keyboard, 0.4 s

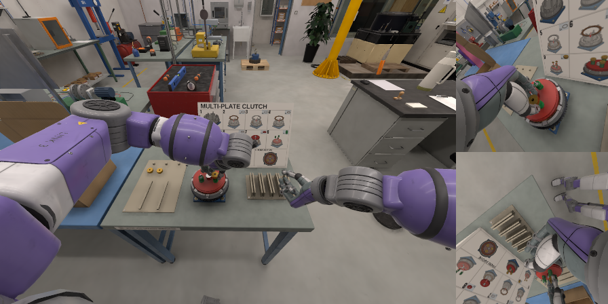R 185 417 292, -38 33 87, -3 93 -36, 14, tips 14 23 124, 24 50 125, 7 52 125, -10 43 56. L -48 453 343, 0 100 0, 78 0 -63, 21, tips 15 -28 125, 24 -64 126, 6 -64 126, -10 -41 66. Base. Head 14 45. Camera 1437, 0 70 71, 100 0 0

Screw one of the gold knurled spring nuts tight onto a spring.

L> w1 e22 x17 thumb 2 -17 -6 index -2 6 -3 middle 0 6 -4 ring 0 0 -3
